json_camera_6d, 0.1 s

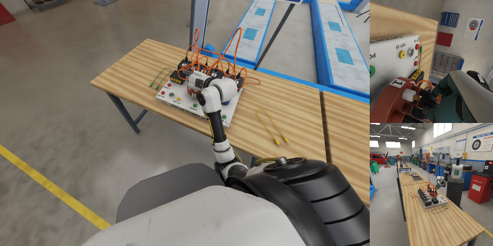R 63 -210 622, 15 -46 88, -98 -18 8, 2, tips 16 35 123, 16 60 125, 7 45 63, -10 43 56, -22 42 51. Base. Head -19 55. Camera 578, 2 -51 -86
{"arm": {"position": [0.063, -0.210, 0.622], "rotation": [-0.120, 0.871, 0.477, -0.981, -0.179, 0.080], "gripper": 0.002, "thumb": [0.016, 0.035, 0.123], "index": [0.016, 0.060, 0.125], "middle": [0.007, 0.045, 0.063], "ring": [-0.010, 0.043, 0.056], "little": [-0.022, 0.042, 0.051]}, "base": [0.000, 0.000, 0.000], "head": [-0.335, 0.961]}

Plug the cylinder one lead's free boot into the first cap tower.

{"arm": {"position": [0.063, -0.208, 0.625], "rotation": [-0.121, 0.870, 0.478, -0.981, -0.180, 0.079], "gripper": 0.000, "thumb": [0.021, 0.067, 0.107], "index": [0.022, 0.027, 0.107], "middle": [0.007, 0.045, 0.063], "ring": [-0.011, 0.043, 0.056], "little": [-0.021, 0.041, 0.051]}, "base": [0.000, 0.000, 0.000], "head": [-0.337, 0.961]}
